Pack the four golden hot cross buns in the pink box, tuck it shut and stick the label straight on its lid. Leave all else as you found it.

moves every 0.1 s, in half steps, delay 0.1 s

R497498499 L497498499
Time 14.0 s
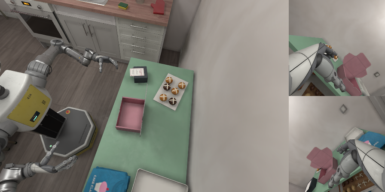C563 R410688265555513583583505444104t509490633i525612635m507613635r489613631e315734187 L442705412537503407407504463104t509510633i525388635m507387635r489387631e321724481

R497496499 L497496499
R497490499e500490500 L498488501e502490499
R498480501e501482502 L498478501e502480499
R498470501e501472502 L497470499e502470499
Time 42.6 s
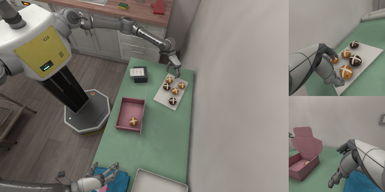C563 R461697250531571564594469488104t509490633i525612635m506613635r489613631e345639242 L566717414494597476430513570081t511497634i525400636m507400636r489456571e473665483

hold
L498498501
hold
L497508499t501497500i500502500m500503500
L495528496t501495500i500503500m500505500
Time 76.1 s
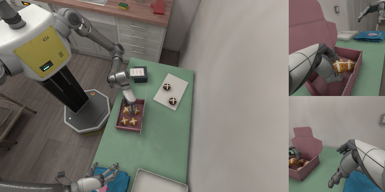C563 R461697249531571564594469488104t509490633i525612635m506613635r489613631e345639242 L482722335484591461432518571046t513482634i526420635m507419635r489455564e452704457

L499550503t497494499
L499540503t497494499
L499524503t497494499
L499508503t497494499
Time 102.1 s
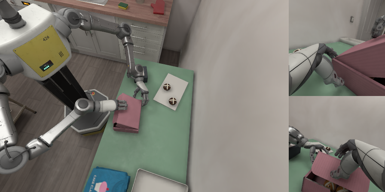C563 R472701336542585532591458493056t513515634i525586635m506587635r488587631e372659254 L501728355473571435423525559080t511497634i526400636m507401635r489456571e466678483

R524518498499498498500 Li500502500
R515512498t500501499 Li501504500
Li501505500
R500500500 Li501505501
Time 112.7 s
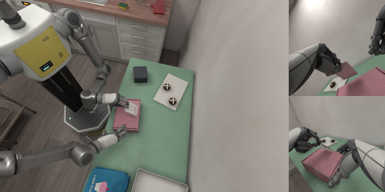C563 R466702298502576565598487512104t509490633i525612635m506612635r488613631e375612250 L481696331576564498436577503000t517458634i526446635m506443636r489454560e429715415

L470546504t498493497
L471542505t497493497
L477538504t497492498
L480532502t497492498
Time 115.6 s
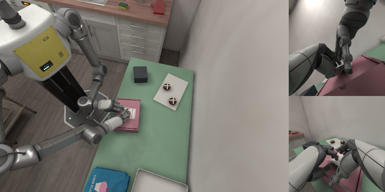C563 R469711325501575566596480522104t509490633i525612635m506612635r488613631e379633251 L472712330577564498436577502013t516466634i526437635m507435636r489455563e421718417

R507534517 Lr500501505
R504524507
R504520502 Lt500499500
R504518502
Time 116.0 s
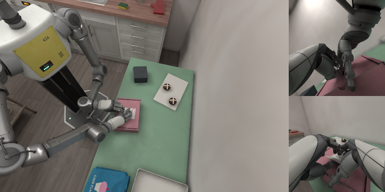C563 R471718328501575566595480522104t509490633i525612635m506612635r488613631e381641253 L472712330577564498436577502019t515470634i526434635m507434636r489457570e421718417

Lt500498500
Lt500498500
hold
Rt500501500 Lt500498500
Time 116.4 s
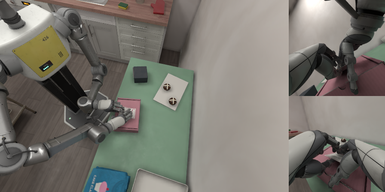C563 R472720328502575566595478522104t509489633i525612635m507613635r492615630e381644254 L472712330577564498436577502018t515468634i526434635m507434636r489457571e422718417

Rr496498501
Rr495498502
Rr495497502
Rr494497502 L499498503
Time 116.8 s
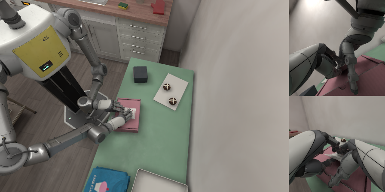C563 R472720328503575566595478521104t509490633i525612635m507613635r492615630e381644254 L472712330577564498436577502016t516467634i526434635m507434636r489457571e422718417

L490500503
Rr493496501 L481500504
Rt500501500 L476498502
R498508504r492497501 L471496503
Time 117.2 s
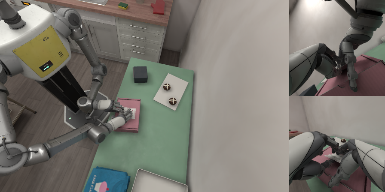C563 R472720328503575566595477522104t509489633i525612635m507613635r492613631e381644254 L471713330577564498436577502016t516466634i526434635m507434636r489457571e421719417

Rr492499501 L465496504
Rt501505501r491497502 L465498504
Rt501506502r491496502 L465498504
Rt501506502r492493502 L467498503
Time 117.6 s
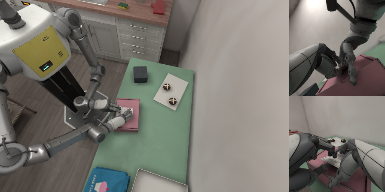C563 R472720328503575566595477522104t508488632i525612635m506613635r490616630e381644254 L466713330577564498436577502016t516466634i526434635m507434636r489457571e418719417

Rt501506501 L479500503
Rt501505501r493491503 Lt500499500
Rr493490503
R499506503500500507500r493489503
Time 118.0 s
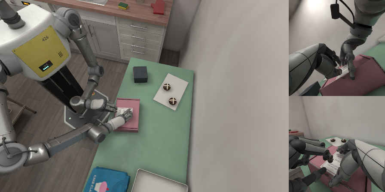C563 R472720328503575566595477522104t509490632i525612635m506613635r489618630e381644254 L460713331577564498436577502016t516466634i526434635m507434636r489457571e415720417

Rr493488503 Lt500499500
R499508503 L501498502
R498504504r494487503 L501496509t500502500i500498500m500498500
R497490502500498507500r494486503 L499488531500504500500t499506500i500494500m500494500
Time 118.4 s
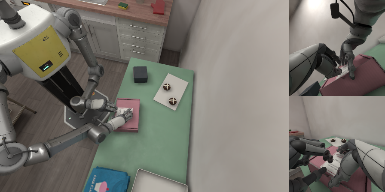C563 R472720328503575566595477522104t509490632i525612635m506613635r488617630e381644254 L461713331577564498436577502014t516465634i526434635m507434636r489457571e415720417

R487476501500496507500 L498480557500510500500t499509500i500491500m500491500e517508562
R458478503499496505500r497487503 L497472583500514500500t498510500i500489500m500490500e524510590
R438488508r499489503 L495466600500516500500t498510500i500489500m500489500e524506606
R448510507t500499501r504504499 L493462608500518500500t498511500i500489500m500489500e524500618
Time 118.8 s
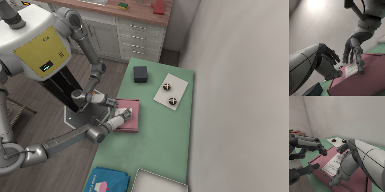C563 R469717328500575566595479524104t509492633i525612635m506613635r482605633e380639252 L461710340576564493436576506032t515473634i526425635m507425636r489457571e417721429

R476524502t499497500r505510498 L495462607500518500500t498511500i500490500m500489500e523490620
R495524503r503509498 L499466602499516498500t498511500i500490500m500489500e522484619
R500516504r502505499 L501470594499514498500t498511499i500489500m500490499e520476611
R501510506 L500474576500510500500t498510499i500490500m500491499e515476590
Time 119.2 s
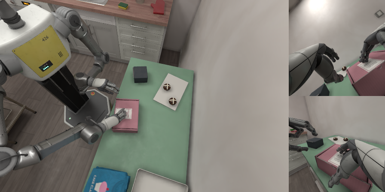C563 R462719328500575566595478524104t509490633i525612635m506613635r489613631e374643250 L459702362574565482437576514060t512487634i526411635m507411636r489457571e422720454

R500504504r499500500 L499482554500508500500m500494500e511480563
R500488504r498499500 L497490527
R492476502r497498501
R463476503r498498501
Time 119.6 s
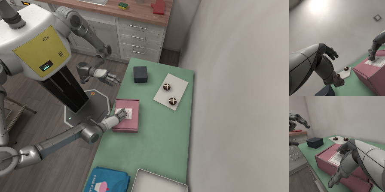C563 R462719328500575566595479524104t509490633i525612635m506613635r490616630e374643250 L459698373573565477438576518079t511497633i526402635m507402635r489457571e424716469

R439490503
R449510504r500499500 L497498502
R477524504
R495524503
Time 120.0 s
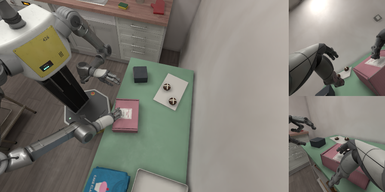C563 R453717328499575566595479524104t509490633i525612635m506613635r488614631e365644247 L459698373573565478438576518079t511497633i526402635m507401635r489457571e424716469

R501514502
R499508503
hold
Rr496498501
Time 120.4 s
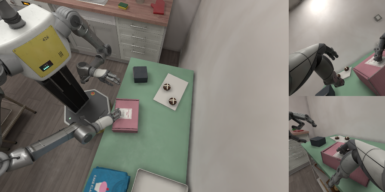C563 R453720328500575566594478525104t509490633i525612635m506613635r491615630e364647248 L459698373573565478438576518079t511497633i526402635m507401635r489457571e424716469

R500504504500500504500
hold
Rr495497502
L501500502
Rr494497502
hold
Rr493497501
hold
Rr493497501
R498492501
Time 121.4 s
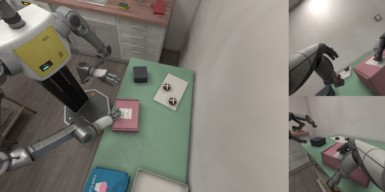C563 R453720328501575566594478525104t509490633i525612635m506613635r490614631e364647248 L459698373573565478438576518079t511497633i526402635m507401635r489457571e424716469

R498468497r493496501 L500500500
R501446478
R504434456r502501500
R507434436r505503499
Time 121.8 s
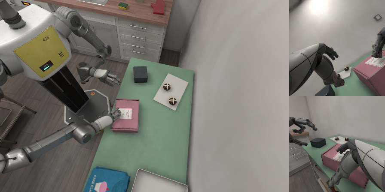C563 R453714326499575566595479524104t509490633i525612635m506613635r483610632e365640246 L459698373573565478438576518079t511497633i526402635m507401635r489457571e424716469

R509442421
R511450415
R512454417
R509462432r501500500
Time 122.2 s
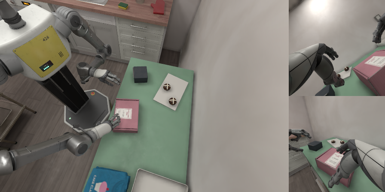C563 R455702310499575566595479524104t509490633i525612635m506613635r488613631e368617247 L459698373573565478438576518079t511497633i526402635m507401635r489457571e424716469

R506472450
R502482471
R500492488
hold
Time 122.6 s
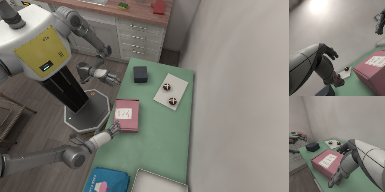C563 R457696299499575566595480524104t509490633i525612635m506613635r489613631e369608248 L459698373573565478438576518079t511497633i526402635m507401635r489457571e424716469

hold
hold
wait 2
R500498504
hold
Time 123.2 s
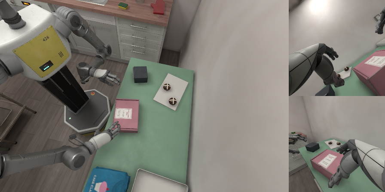C563 R457696298499575566595480524104t509490633i525612635m506613635r489613631e369608248 L459698373573565478438576518079t511497633i526402635m507401635r489457571e424716469

hold
hold
hold
hold
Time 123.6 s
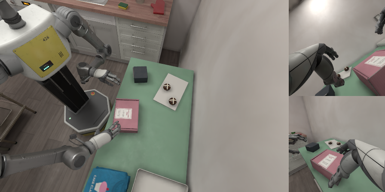C563 R457696299499575566595480524104t509490633i525612635m506613635r489613631e370608248 L459698373573565478438576518079t511497633i526402635m507401635r489457571e424716469

hold
hold
hold
hold
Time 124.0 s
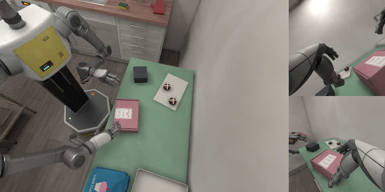C563 R457696299499575566595480524104t509490633i525612635m506613635r489613631e370608248 L459698373573565478438576518079t511497633i526402635m507401635r489457571e424716469

done
